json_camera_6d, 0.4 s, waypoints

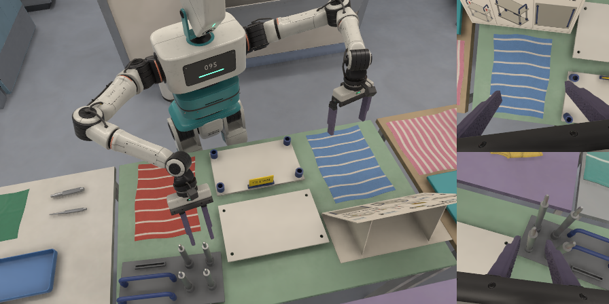R -84 270 985, 23 91 34, -95 29 -14, 50. L 429 -102 1133, 13 69 71, -90 38 -21, 128. Base. Camera 1142, -5 -58 -81
{"right": {"position": [-0.084, 0.270, 0.985], "rotation": [0.231, 0.293, -0.928, -0.946, 0.289, -0.145], "gripper": 0.050}, "left": {"position": [0.429, -0.102, 1.133], "rotation": [0.419, 0.609, -0.673, -0.899, 0.384, -0.212], "gripper": 0.128}, "base": [0.000, 0.000, 0.000]}

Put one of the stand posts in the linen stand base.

{"right": {"position": [-0.081, 0.279, 0.990], "rotation": [0.232, 0.292, -0.928, -0.946, 0.289, -0.145], "gripper": 0.050}, "left": {"position": [0.429, -0.102, 1.133], "rotation": [0.419, 0.609, -0.674, -0.899, 0.384, -0.212], "gripper": 0.128}, "base": [0.000, 0.000, 0.000]}
